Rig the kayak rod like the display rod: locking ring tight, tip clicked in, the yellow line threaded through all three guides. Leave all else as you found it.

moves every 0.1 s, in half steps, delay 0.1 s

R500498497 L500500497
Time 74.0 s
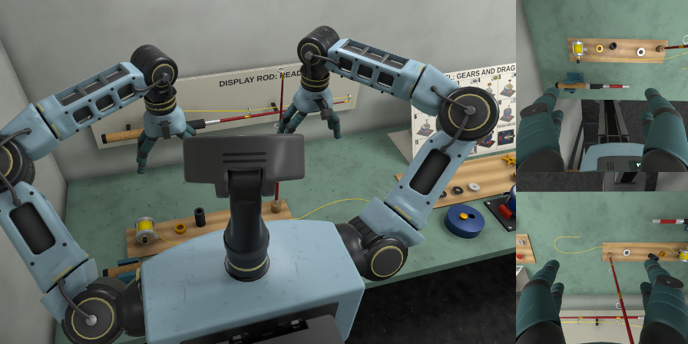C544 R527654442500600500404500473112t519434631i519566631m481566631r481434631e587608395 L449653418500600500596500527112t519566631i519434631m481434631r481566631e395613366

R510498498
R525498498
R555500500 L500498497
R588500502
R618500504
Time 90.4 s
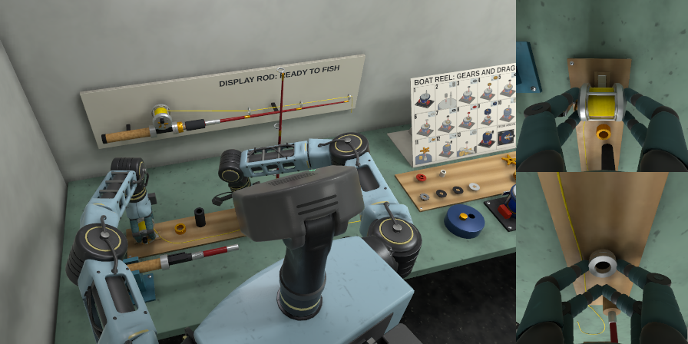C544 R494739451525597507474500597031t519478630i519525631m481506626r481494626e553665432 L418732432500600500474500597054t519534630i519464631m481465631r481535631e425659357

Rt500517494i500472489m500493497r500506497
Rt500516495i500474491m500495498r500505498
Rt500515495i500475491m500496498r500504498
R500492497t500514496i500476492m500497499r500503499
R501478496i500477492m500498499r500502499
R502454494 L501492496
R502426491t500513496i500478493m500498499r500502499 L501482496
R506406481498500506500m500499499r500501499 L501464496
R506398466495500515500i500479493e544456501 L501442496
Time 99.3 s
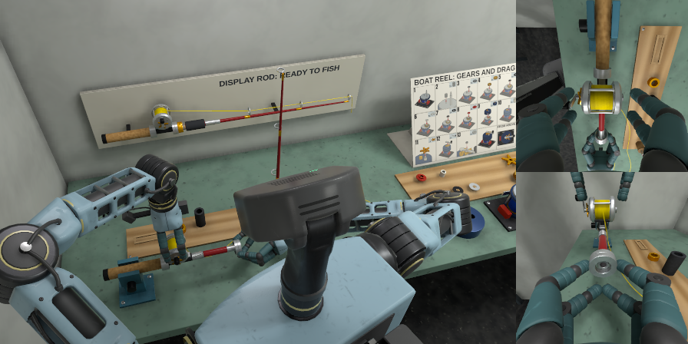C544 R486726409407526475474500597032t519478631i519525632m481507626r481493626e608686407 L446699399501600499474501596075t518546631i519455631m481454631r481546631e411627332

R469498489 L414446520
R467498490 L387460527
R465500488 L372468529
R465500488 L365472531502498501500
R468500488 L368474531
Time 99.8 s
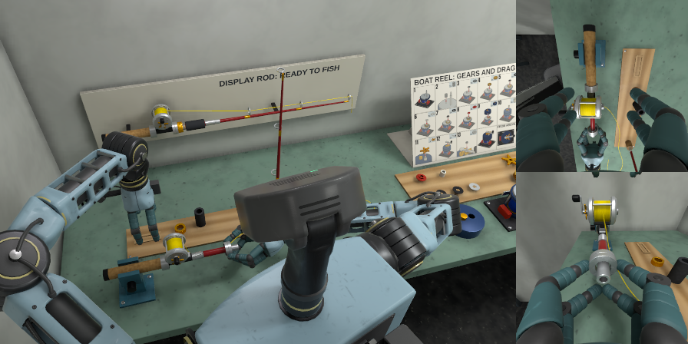C544 R480726407407526475474500597032t519478631i519525632m481507626r481493626e603690410 L427689404501600499474501597075t518546631i519455631m481454631r481546631e409629330

R472498489 L376476527
R478498492 L401480523
R487498494 L429486515
R493498496 L459492507
hold
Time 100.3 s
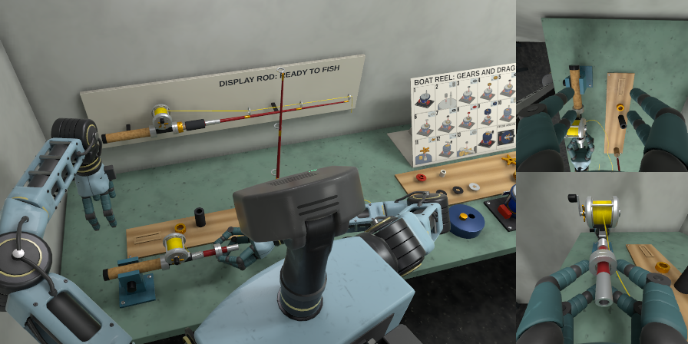C544 R475726406407526475474500597032t519478631i519525632m481507626r481493626e600691412 L405684409501600500473501596075t518546631i519455631m481454631r481546631e409632333

L496498499500500503500
hold
hold
hold
hold
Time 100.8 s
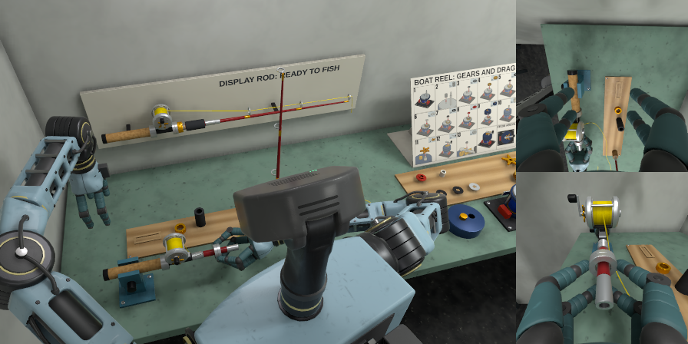C544 R474726406407526475474500597032t519478631i519525632m481507626r481493626e599691412 L404684410499600500473500596075t518546631i519455631m481454631r481546631e409632333

R501500498
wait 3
Rt500506499i500489498
Rt500501500i500501500m500501500r500501500
Rt500498500i500502500m500502500r500498500
Rt500496500i500504500m500504501r500495501
Rt500490500i500508500m500516503r500483503
Rt500490500i500508499m500518503r500481503
Rt500495500i500503499m500518503r500482503
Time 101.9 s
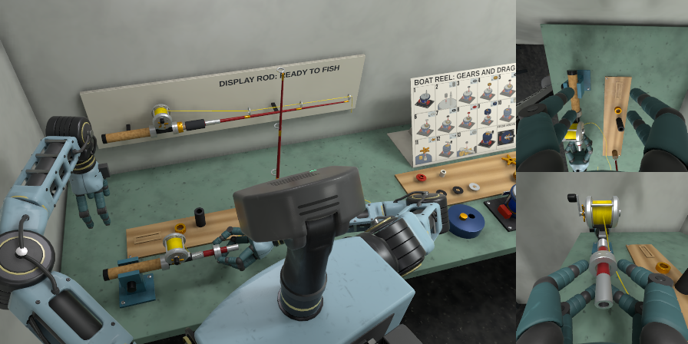C544 R475726406407526475474500597044t519471631i519531632m481515628r481485628e599692412 L404684410499600500473500596075t518546631i519455631m481454631r481546631e409632333

Ri500499499m500512502r500488502
hold
Rt500501500m500504501r500496501
R501498498501500496500
R501498498503500487500
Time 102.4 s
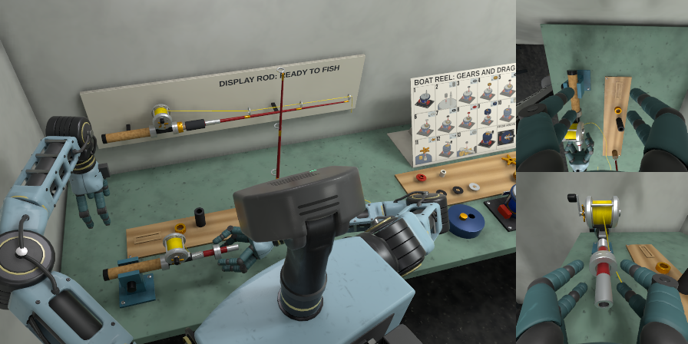C544 R475726406407526475474500597048t519468631i519532631m481530631r481470631e599691412 L404684410499600500473500596075t518546631i519455631m481454631r481546631e409632333

R501496496507498474500
R501492496510498461500r500499500e473422556
R503490500513500451500e468426552
R503490503516502442500 Le506494502
R502490507517504443500
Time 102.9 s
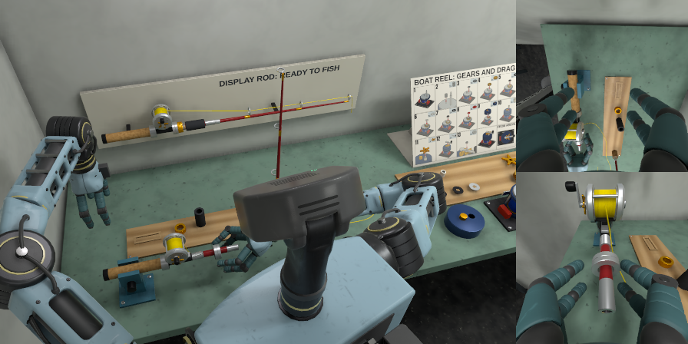C544 R475726405415547475472500596048t519468631i519532631m481531631r481469631e595678421 L404684410499600500473500596075t518546631i519455631m481454631r481546631e409632333

R500492506515504452500
R500494506512504465500
hold
R500496500 L500498497
hold
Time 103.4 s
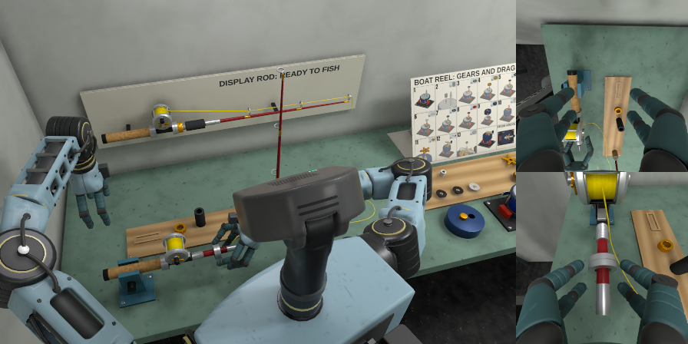C544 R475725406431570482474500597048t519468631i519532631m481531631r481469631e589676425 L404684410499600500473500596075t518546631i519455631m481454631r481546631e410631333

hold
hold
Rt500503500i500497500m500497500r500503500
Rt500512500i500488500m500489500r500511500
Rt500506500i500494500m500495500r500506500
Rt500506499i500489498m500490498r500511498
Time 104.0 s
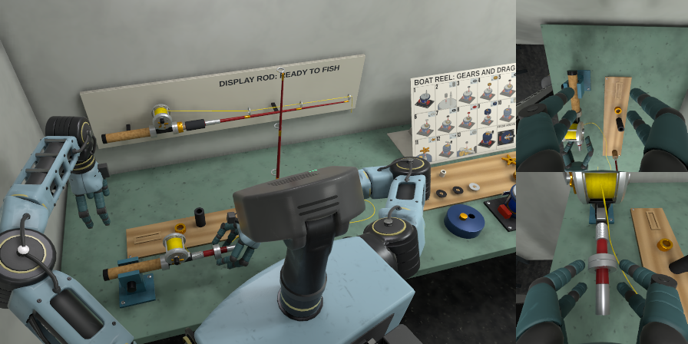C544 R475725406431571482474500597037t519474631i519527631m481526631r481473631e588676425 L404684409499600500473500596075t518546631i519455631m481454631r481546631e410631333

Rt500499500i500501500m500496500r500505500
Rt500508498i500489497m500489497r500511497
Rt500516495i500479493m500481493r500518493
Rt500521492i500470488m500475488r500525488
Rt500519493m500481491r500519491
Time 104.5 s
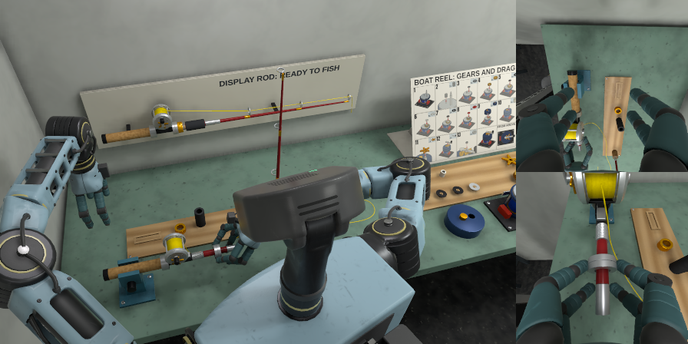C544 R475725406431570482474500597032t519477630i519525631m481511627r481489627e589676425 L404684409499600500473500596075t518546631i519455631m481454631r481546631e410631333

Rt500520494i500468488m500488495r500512495
Rt500519494i500468487m500490496
hold
Ri500470488m500491496r500509496
R498498496t500517495i500472490m500493497r500507497
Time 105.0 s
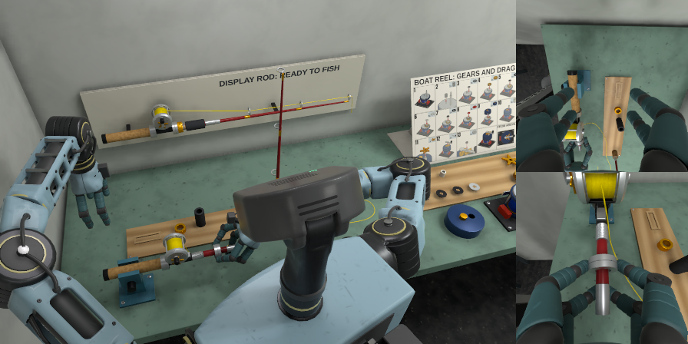C544 R475725406431570482474500597031t519478630i519525631m481506626r481494626e589676425 L404684409499600500473500596075t518546631i519455631m481454631r481546631e410631333

R492498493t500516495i500474490m500494497r500505497
R484496491t500515495i500475491m500496498r500504498
R474496488t500514496i500477492m500497499r500503499
R465496485t500513496i500478493m500498499r500502499
R458496485
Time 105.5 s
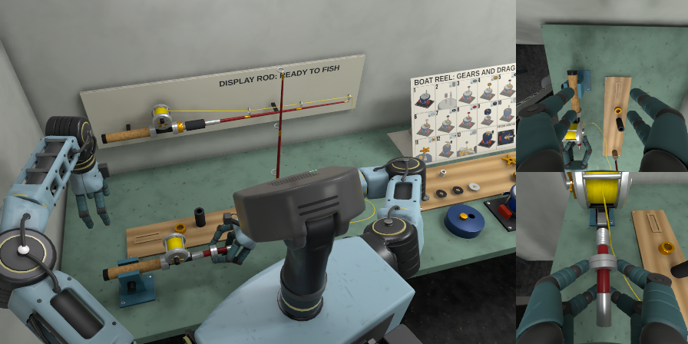C544 R472724405431570482474500597031t519477631i519525631m481506626r481493626e585678426 L404684409499600500473500596075t518546631i519455631m481454631r481546631e410631333

R459498486498500499500i500479493m500499499r500502499
R461498487
R464498487500500500500t500512496r500501499
R462498486r500502499
R464498487
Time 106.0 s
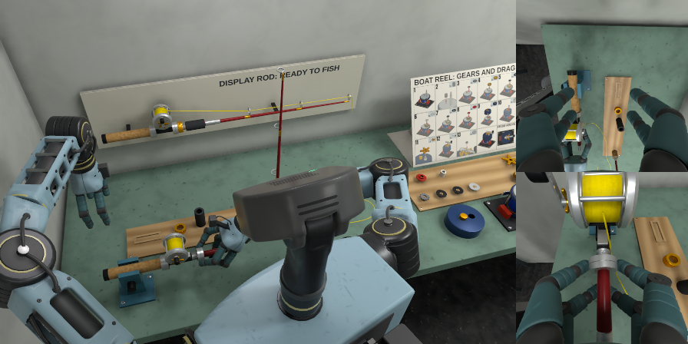C544 R463724402432571482474500597031t519478630i519525631m481507626r481493626e576680428 L404684410499600500473500596075t518546631i519455631m481454631r481546631e410631333

R465498488t500514496i500476492m500496498r500504498
R474498491i500475491m500495498r500505498
R482500493
Rt500516495m500495498r500505498
hold
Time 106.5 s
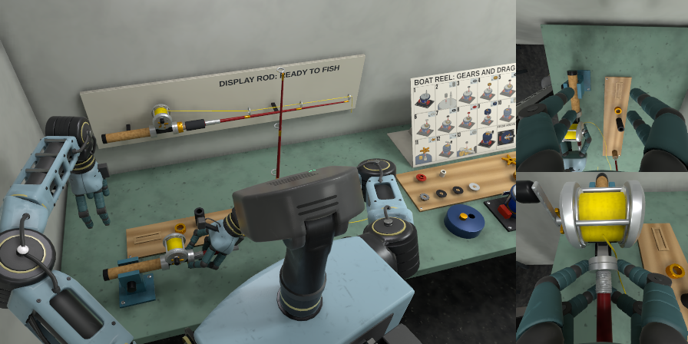C544 R458724401432571482474500597031t519478630i519525631m481506626r481494626e570682429 L404684410499600500473500596075t518546631i519455631m481454631r481546631e410631333

hold
Rt500515496i500476493m500496499r500504499
hold
Rt500514496i500477493m500497499r500503499
Rt500513496i500478493m500498499r500502499
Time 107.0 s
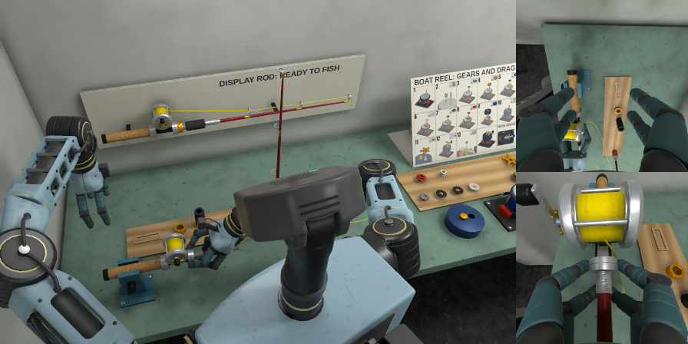C544 R458724401431570482474500597031t519478631i519526631m481506626r481494627e570682429 L404684410499600500473500596075t518546631i519455631m481454631r481546631e410631333

Rt500512497i500480494m500499500r500501500
Rt500511497i500481495m500501500r500499500
Ri500482495
Rt500510498i500483496m500502501r500498501
R500500497
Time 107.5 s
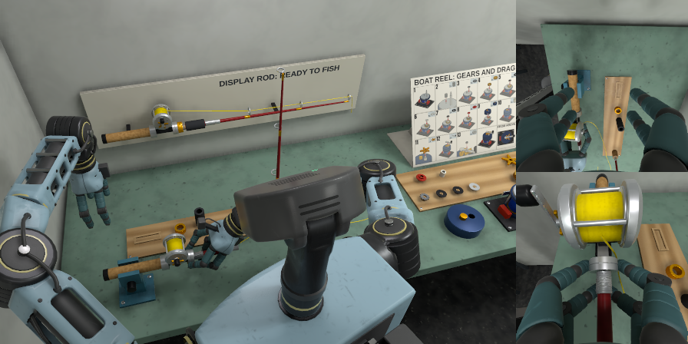C544 R458724401431570482474500597032t519478631i519526631m481508627r481492627e570682429 L404684410499600500473500596075t518546631i519455631m481454631r481546631e410631333

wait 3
Rt500509497i500484496m500501500r500499500
Rt500503499i500491498m500508502r500492502
Rt500494500i500501499m500519503r500481503
Rt500489500i500507499m500523503r500477503
Rt500488500i500508500m500519502r500481502
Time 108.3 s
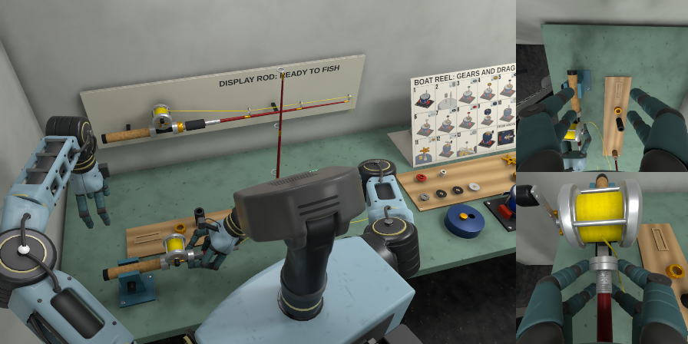C544 R458724401432571482474500597036t518475631i519527631m481518630r481482630e570682429 L404684410499600500473500596075t518546631i519455631m481454631r481546631e410631333

Rt500492500i500508500
R501498498t500497500i500504500
Ri500501500
hold
hold
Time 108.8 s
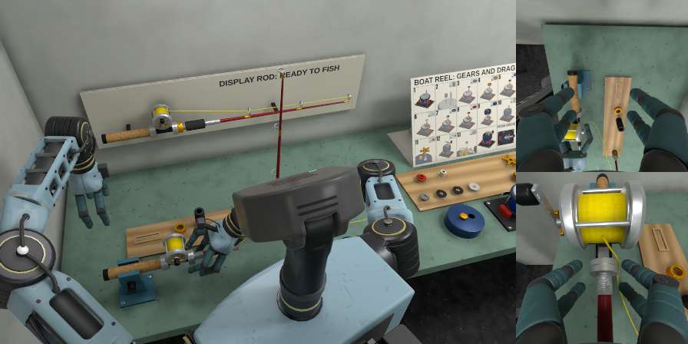C544 R458724401432571482474500597052t518466631i519535631m481533631r481467631e570682429 L403684409499600500473500596075t518546631i519455631m481454631r481546631e410631333

hold
hold
R504496498
R510490501
R519478503
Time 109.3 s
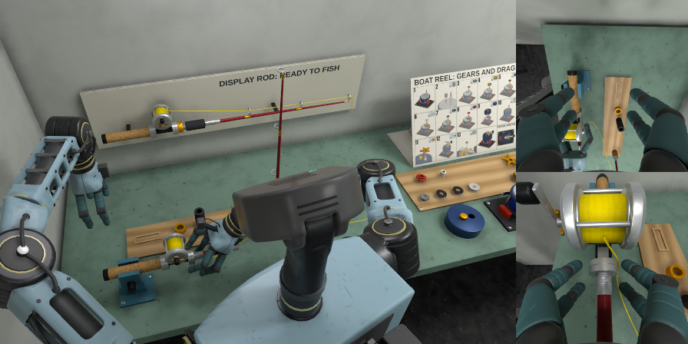C544 R458724401432571482474500597052t518466631i519534631m481533631r481467631e570681429 L403684409499600500473500596075t518546631i519455631m481454631r481546631e410631333

R531462511501500496500
R537450521504500490500
R526446541507500477500
R506448561510500464500
R480452578513500448500
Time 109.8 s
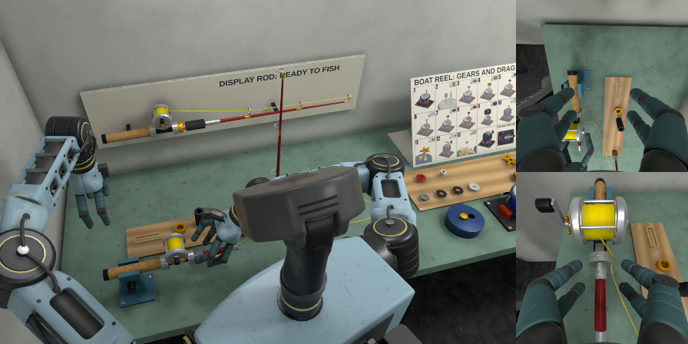C544 R464716406437576484474499597052t518466631i519534631m481533631r481467631e572675430 L404684409499600500473500596075t518546631i519455631m481454631r481546631e410631333

R464460588516500439500
R450474591517500435500
R441496592517500435500e335446486
R433528593517500441500e327462467
R430558590517500446500e327480446
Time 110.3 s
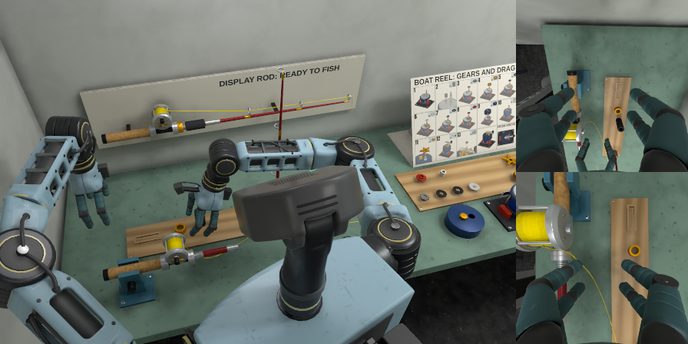C544 R456712425474596492474501597052t518466631i519534631m481533631r481467631e543664431 L403684409499600500473500596075t518546631i519455631m481454631r481546631e410631333

R435578581514500456500
R448582566512500468500
R469568542509500481500
R486550522
R498528509
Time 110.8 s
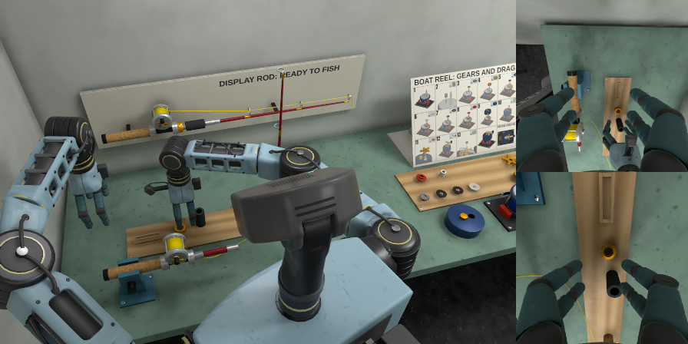C544 R445726439500600498474502596052t518466631i519534631m481533631r481467631e519667418 L403684409500600500473500596075t518546631i519455631m481454631r481546631e410631333

R502514504
hold
hold
hold
hold
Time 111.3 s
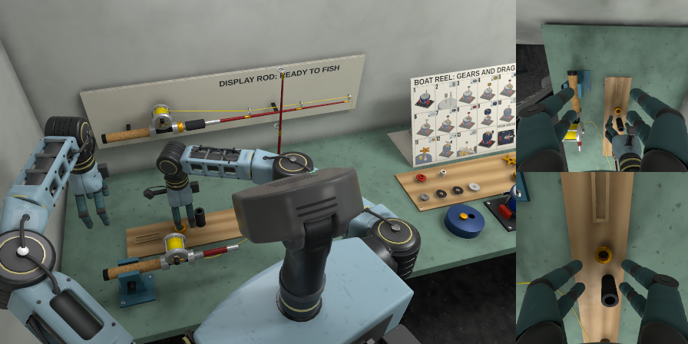C544 R444729440500600500474500596052t518466631i519534631m481533631r481467631e518667418 L403684409500600500473500596075t518546631i519455631m481454631r481546631e410631333

R504498498
hold
R506498500
R506498500
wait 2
R504512498t500502500i500498500m500498500r500503500
